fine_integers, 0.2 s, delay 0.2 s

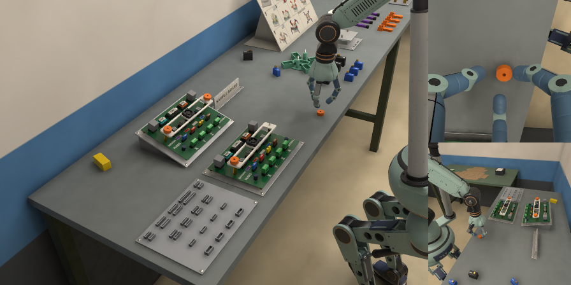R 270 159 49, 1 0 -100, -99 17 -1, 38, tips 0 -27 147, 23 13 146, -23 14 146. Base. Camera -500 1229 820, 64 -50 -59, -65 -76 -6
27042,15890,4856,-20200,23941,-82,3804,0,-2742,14670,2332,1302,14648,-2329,1352,14615,0,0,0

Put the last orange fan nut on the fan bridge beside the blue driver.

26198,16377,1465,-19963,24306,-116,3827,0,-2736,14673,2335,1315,14643,-2292,1416,14619,-2,5,1
